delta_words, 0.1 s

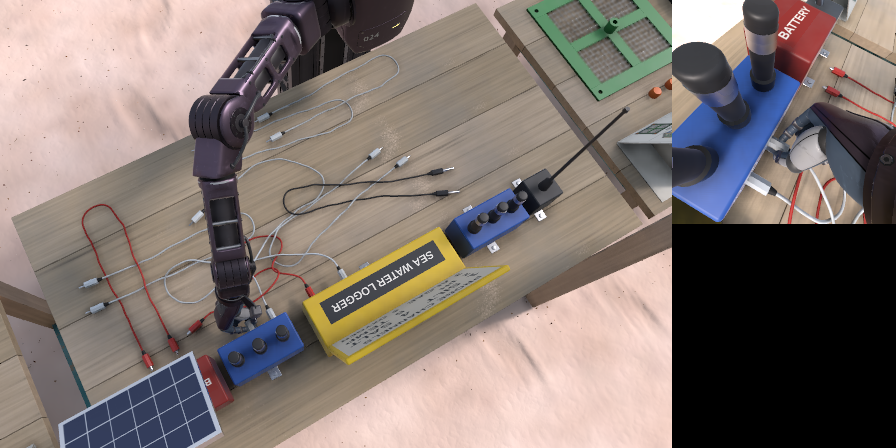R -113 1184 166, 52 85 -9, -77 42 -48, 4, tips 10 31 103, 12 57 106, 6 38 53, -8 36 47, -18 35 43. Base. Camera 1231, 5 95 31, 100 -6 0

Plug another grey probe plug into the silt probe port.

R left 4 up 17 away 8 tipaway 0 open 13t501489501i500506499m500500505r500498503l500499503 B500500500
